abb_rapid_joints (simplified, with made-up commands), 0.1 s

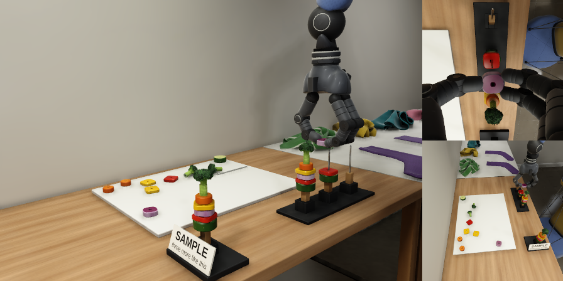R joints 128 44 -118 138 -70 18 24, 522 -200 147, -2 1 -100, -92 40 2, 25, tips 0 -25 157, 15 22 160, -15 23 160. Torso joints 627. Camera 291 642 349, 53 -82 -21, -85 -53 -4
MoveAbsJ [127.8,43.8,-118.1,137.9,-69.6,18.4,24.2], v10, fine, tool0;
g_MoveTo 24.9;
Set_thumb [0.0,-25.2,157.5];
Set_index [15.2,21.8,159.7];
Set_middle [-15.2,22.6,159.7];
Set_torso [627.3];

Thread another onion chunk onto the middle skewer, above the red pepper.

MoveAbsJ [128.4,45.1,-119.6,138.5,-69.4,17.8,25.0], v150, fine, tool0;
g_MoveTo 10.3;
Set_thumb [0.0,-19.5,155.4];
Set_index [15.2,15.8,157.3];
Set_middle [-15.2,16.9,157.6];
